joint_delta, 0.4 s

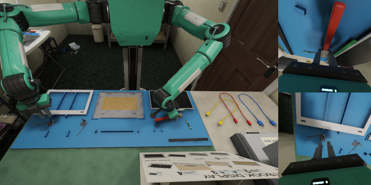R joints 98 65 -117 88 -86 70 6, 590 -498 90, -1 0 -100, -26 97 0, 18. L joints 92 14 -125 79 -92 87 162, 622 179 37, -7 53 -84, -99 -13 0, 24. Torso joints 714. Base. Camera 989 -106 640, -68 12 -72, 13 99 5

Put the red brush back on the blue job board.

R500498500499500501499500 L485494496485494491498510 B500500500
